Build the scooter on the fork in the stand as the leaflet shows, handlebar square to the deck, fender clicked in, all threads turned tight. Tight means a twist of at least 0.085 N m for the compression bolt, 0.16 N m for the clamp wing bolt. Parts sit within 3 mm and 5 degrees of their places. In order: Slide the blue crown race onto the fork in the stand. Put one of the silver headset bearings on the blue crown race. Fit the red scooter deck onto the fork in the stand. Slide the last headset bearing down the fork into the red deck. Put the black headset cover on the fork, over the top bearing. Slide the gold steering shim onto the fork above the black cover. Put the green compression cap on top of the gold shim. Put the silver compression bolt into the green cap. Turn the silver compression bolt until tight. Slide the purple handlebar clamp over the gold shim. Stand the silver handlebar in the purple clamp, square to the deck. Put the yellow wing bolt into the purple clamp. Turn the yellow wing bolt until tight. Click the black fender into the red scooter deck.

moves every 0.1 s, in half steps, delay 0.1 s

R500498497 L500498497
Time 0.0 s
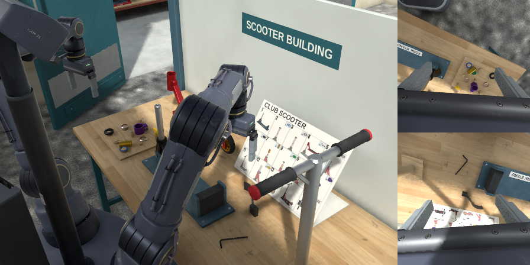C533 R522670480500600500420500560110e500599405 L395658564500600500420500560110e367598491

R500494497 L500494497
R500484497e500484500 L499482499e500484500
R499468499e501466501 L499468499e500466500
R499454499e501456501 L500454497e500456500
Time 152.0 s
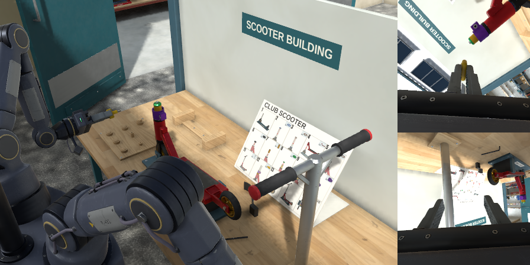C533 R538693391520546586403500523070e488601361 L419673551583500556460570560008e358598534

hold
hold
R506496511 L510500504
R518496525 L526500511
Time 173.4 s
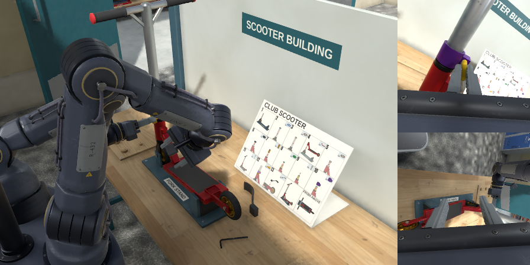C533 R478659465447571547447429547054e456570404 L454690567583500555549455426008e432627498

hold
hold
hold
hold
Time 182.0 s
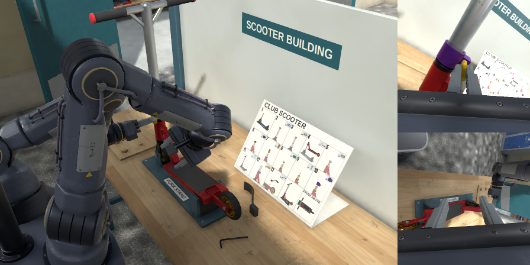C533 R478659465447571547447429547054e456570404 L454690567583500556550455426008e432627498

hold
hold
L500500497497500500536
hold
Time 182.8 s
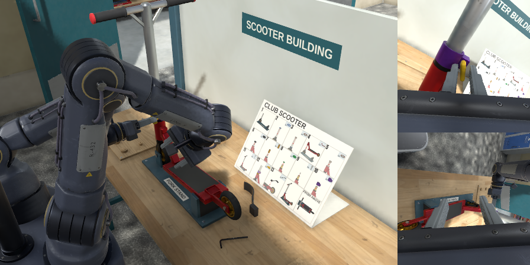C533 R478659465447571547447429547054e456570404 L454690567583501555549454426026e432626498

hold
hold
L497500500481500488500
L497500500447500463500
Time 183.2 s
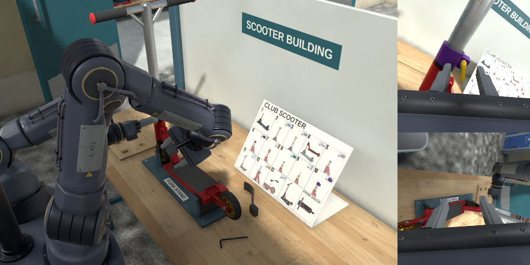C533 R478659465447571547447429547054e456570404 L454690567583501555549454426044e432627498

L497498500421500447500
L497498500411500440500
L499498499412500441500
L499498499412500441500
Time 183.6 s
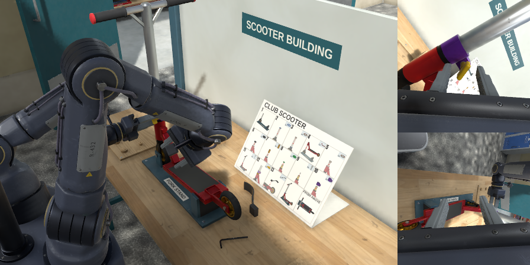C533 R478659465447571547447429546054e456570404 L454690567583500555526412461044e424619509

L499498499412502441500
L499498499412502441500
L499498499411500443500
L497498497411500443500
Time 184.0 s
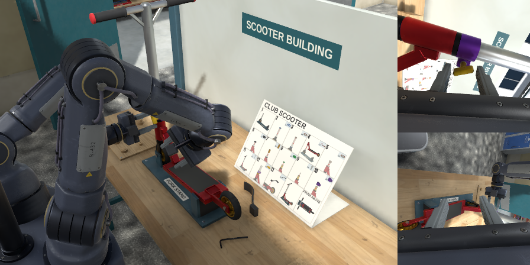C533 R478659465447571547447429546054e456570404 L454690567583500555484404524044e410614522

L497498497414502443500e444498541
L499500499414502443500
L499500499412500441500
L497498500412500441500
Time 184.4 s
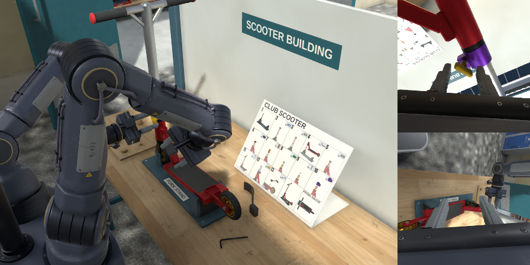C533 R478659465447571547447429547054e456570404 L454690567584500555452453574044e398613531

L497498500412500441500
L499498499412500441500
L500498497414502443500
L499498499412502441500
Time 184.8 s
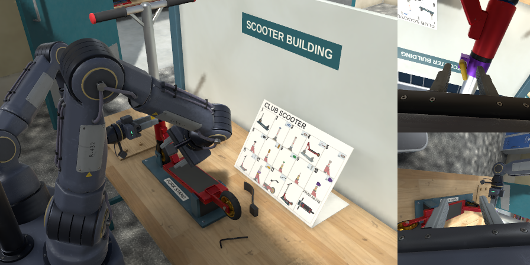C533 R478659465447571547447429547054e456570404 L454690567583500556447529580044e385615539

L497500500411500440500e450522524
L499500499412500441500
L500498497412500441500
L499498499412500441500
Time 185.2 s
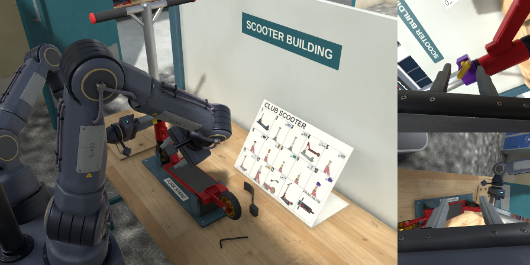C533 R478659465447571547447429547054e456570404 L454690567583500556474588539044e374620545

L497500497411502440500
L499500499411502440500
L499498499412500441500
L499496499414500443500e451540511
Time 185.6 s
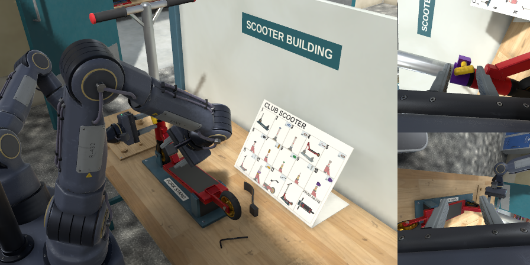C533 R478659465447571547447429547054e456570404 L454691567583500555516595475044e361627549

L498498496412500441500
L499500499411500440500
L499500499412500441500
L499498499415500441500e452560501
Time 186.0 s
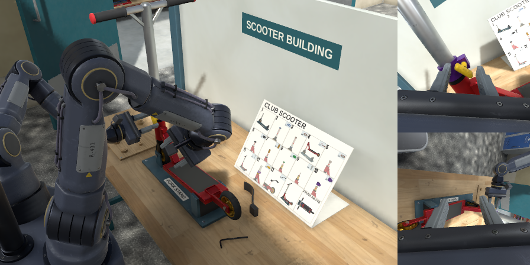C533 R478659465447571547447429547054e456570404 L454691567583501555549547426044e350637551

L500498497411500440500
L499498499411500440500
L499498499431500453500
L499498499468500478500
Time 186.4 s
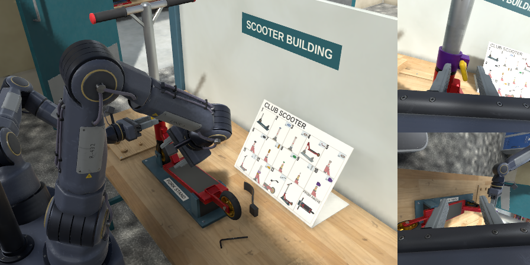C533 R478659465447571547447429547054e456571404 L454690567583501555553470421044e339651551

hold
hold
L500498497500500500495
hold
hold
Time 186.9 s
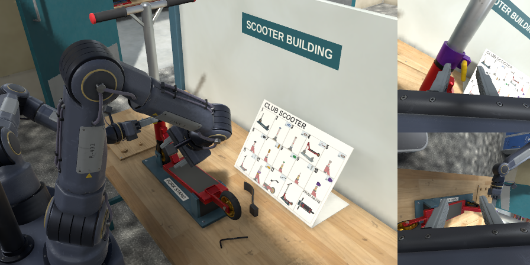C533 R478659465447571547447429547054e456570404 L454690567583500555549454426044e337655550

L499500499
L499500499501500501495
hold
L500498497500500500495
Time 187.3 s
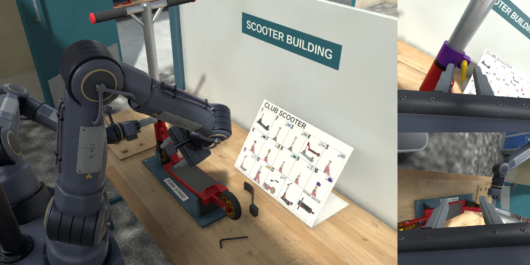C533 R478659465447571547447429547054e456570404 L454691567583501555550454426034e337655550

hold
L499498499501500499495
hold
L499498499500500500495
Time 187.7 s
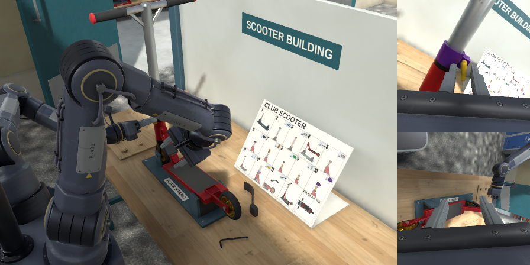C533 R478659465447571547447429547054e456570404 L454690567583500555549454426024e337655550

hold
L500498497500500500495
hold
L499498499500500500496
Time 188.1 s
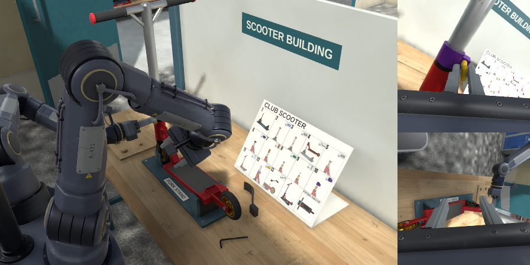C533 R478659465447571547447429547054e456570404 L454690567583500555549454426014e337655550

hold
L499498499500500500497
hold
hold
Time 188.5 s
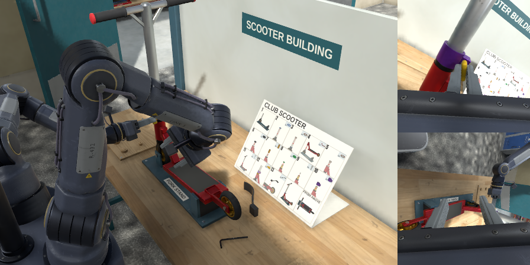C533 R478659465447571547447429547054e456570404 L454690567583500555549454426008e337655550

hold
L500498497520500514500e516478504
L500498497556500537500
L500498497582500553500
L499498499589500560500e554426504
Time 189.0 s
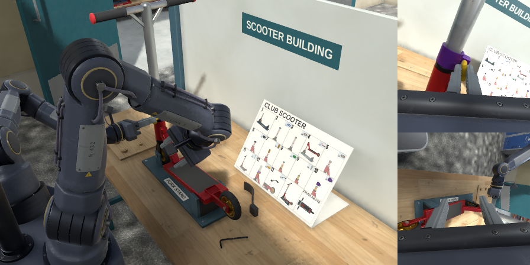C533 R478659465447571547447429546054e456570404 L454690567583500556554475420008e340650551

L499498499589500560500
L499498499589500560500
L500498500589500560500
L500498500589500560500
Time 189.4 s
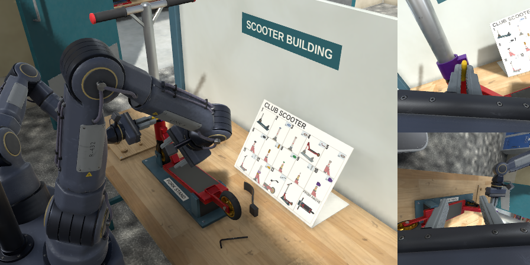C533 R478659465447571547447429547054e456570404 L454690567583500556548552429008e351636551

L499498499588500559500e559452487
L499498499592500560500
L499498499592500560500
L500498500591500562500
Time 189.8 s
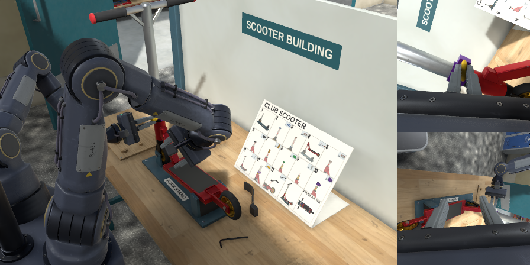C533 R478659465447571547447429547054e456570404 L454691567583500555513597481008e363626548

L500498500591500562500
L499498499589500557500
L499498499589500557500
L499498499589500560500e562474470
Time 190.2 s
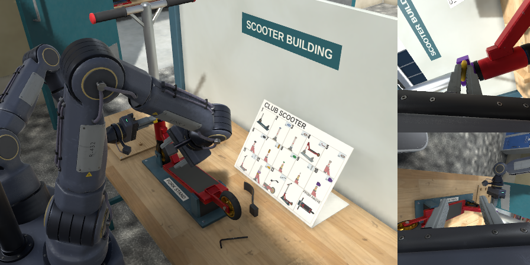C533 R478659465447571547447429547054e456570404 L454691567584500555471584545008e375619544

L499496499589500560500
L499498499592500560500
L500498497592500560500
L500500497592500560500
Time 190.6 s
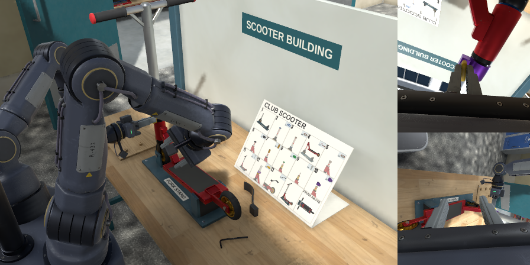C533 R478659465447571547447429547054e456570404 L454690567584500555447521582008e387614538

L500498497589500557500
L500500497588500559500
L500500497589500560500e565500455
L500500497592500560500
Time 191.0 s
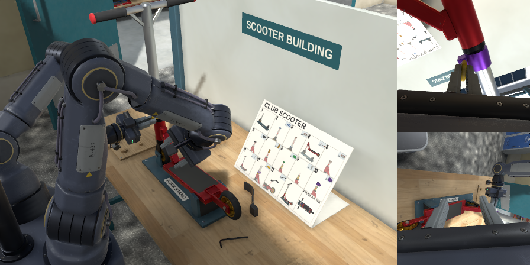C533 R478659465447571547447429547054e456570404 L454690568584500555454444570008e399612530

L500500497592500560500
L500500497591500562500
L500500497589500560500
L500500497589502560500
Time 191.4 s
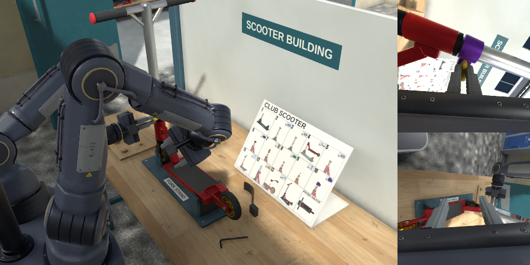C533 R478659465447571547447429547054e456570404 L454690568583500555491402515008e413614520

L500500497588502559500
L500500497589500560500e563540431
L500502497592500560500
L500502497592502560500
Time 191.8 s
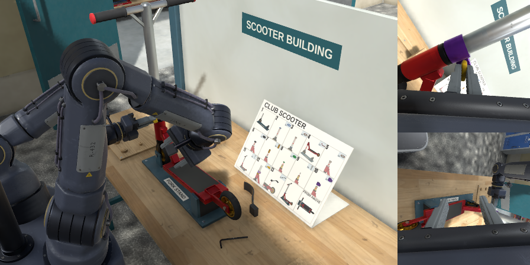C533 R478659465447571547447429547054e456570404 L454690568583500555532418452008e426620507

L500500497570502548500
L499500499535500525500
L499502499509500505500
hold
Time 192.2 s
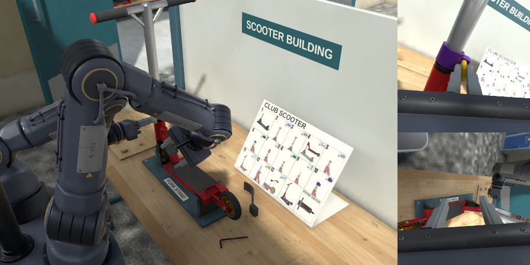C533 R478659465447571547447429547054e456570404 L454690568583500556552464423009e434628496

hold
R507504504498496496500 L499500499501500501526
R517512511497492492500 L497500497
R533522523494484483500 L490500493
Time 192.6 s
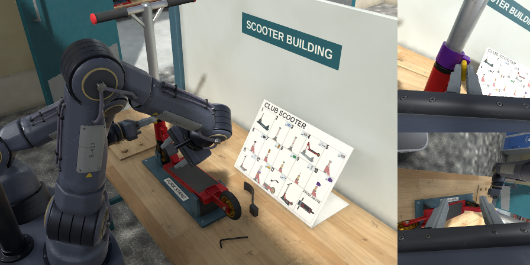C533 R479660465447571546446430546054e456570405 L454690568583500556552464423009e434629496

R547528531494478478500 L480500486
R552532536492474473500 L466500478
R553534537491472472470e512524583 L454500470
R556532537491472472500e512528580 L458498474
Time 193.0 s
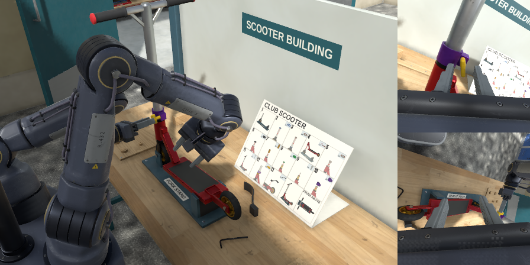C533 R488666471453581535430441540054e459573420 L450690565583500556552464422035e434629496

R557534538492474473500e513532573 L473498482494502497500
R559542537492474473500 L486500492464502477500
R559550540492474470500 L494498497432500455500
R557556538492474470500 L497498500418500444500
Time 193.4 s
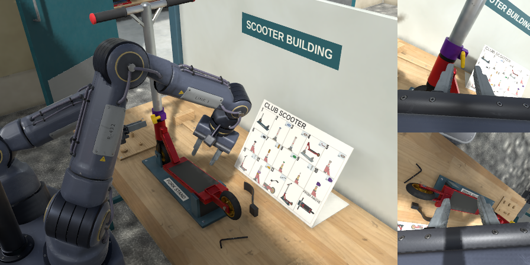C533 R501674479464591520413459527040e462580436 L444690561584501555549453427035e432628499

R557564538491474472500 L499498499412500441500
R560568538491474472500 L499498499412500441500
R560566538492472473500e513560565 L497498497420500448500
R559564537494472472500 L494496492448504470500
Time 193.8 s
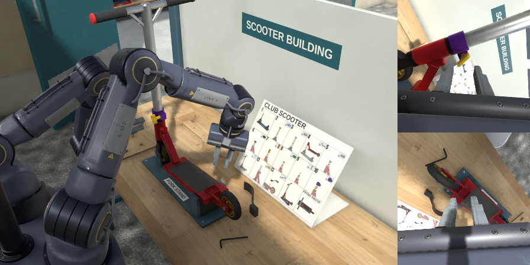C533 R514687488480598508403480510024e466590450 L444690561583500555518405474035e421618513

R555562536494476475500 L493492485479510496500
R543546527495482479500 L485488472493518513500
R529528516497488486500 L479482461495524520500
R513512507 L474480455492526523500
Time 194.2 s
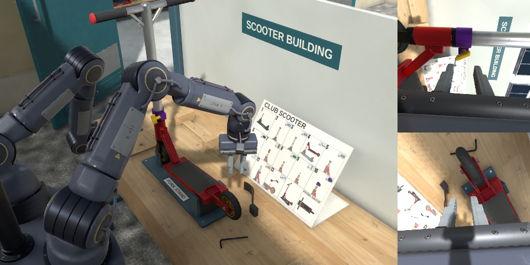C533 R525700496496600501400496493024e469602460 L443689558587506549508400498035e415612516

L473480453491528524500
R501498499501500499500 L472480451491530524500
L472480451491530524500
R499498499 L473480453491530524500
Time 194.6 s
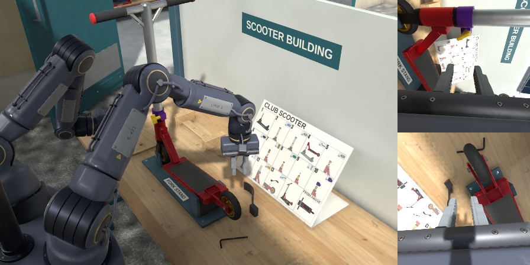C533 R527702497499600500400500490024e469604462 L437685548592524530525403501035e411601509

L471480453492530526519e484456459
L469480454493530524500e488464461
L469478451493532521500e486468462
L468478453498532520500e484474468
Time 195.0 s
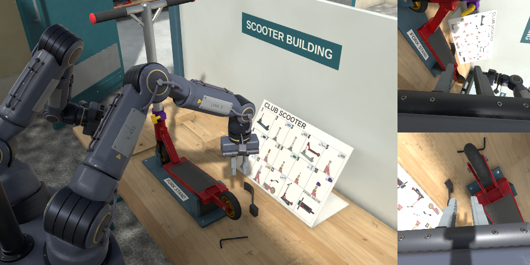C533 R527702497500600501400500490024e469604462 L431681538590542508543410499035e407592501

L465476456500534517500e487476471
L464474457502536516500e488480475
L465476458503538514500e490482476
L464476457505538515500e489484473
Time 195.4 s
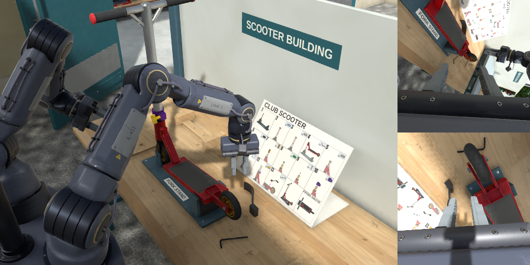C533 R527702497500600501400500491024e469604462 L424676529583554486553416488054e404586494

L462476458506536514500e492484470
L462474458505536513500e492486470
L462474458503536514500e495488470
L462476461503536514500
